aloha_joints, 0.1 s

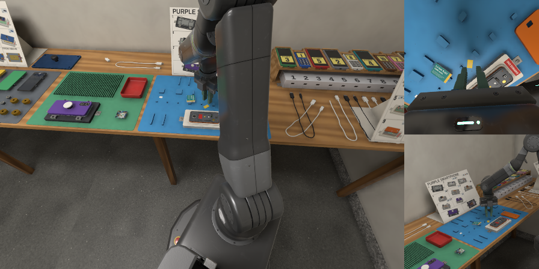R joints -49 35 92 0 54 64, 412 307 50, 0 0 -100, -25 -97 0, 20. Torso joints 368. Base. Camera -105 38 597, 51 29 -81, 50 -87 0
[-0.858, 0.602, 1.607, -0.003, 0.935, 1.117, 0.18, 0.368, 0.000, 0.000, 0.000]

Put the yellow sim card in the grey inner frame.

[-0.851, 0.641, 1.616, 0.004, 0.876, 1.255, 0.18, 0.368, 0.000, 0.000, 0.000]
